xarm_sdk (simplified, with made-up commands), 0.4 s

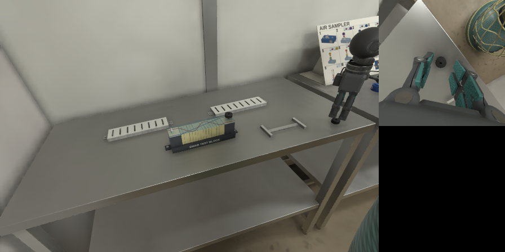R 528 -298 56, 0 1 -100, -53 85 1, 45. Base. Camera 95 359 457, 80 -17 -57, -27 -96 -10
arm.set_servo_cartesian([528.3, -298.4, 56.2, 179.6, 0.1, -147.9])
arm.set_gripper_position(344)
base.move(0.0, 0.0, 0.0)

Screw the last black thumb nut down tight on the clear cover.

arm.set_servo_cartesian([528.2, -299.0, 53.5, 179.9, 0.1, -147.8])
arm.set_gripper_position(306)
base.move(-0.2, 0.0, 0.0)
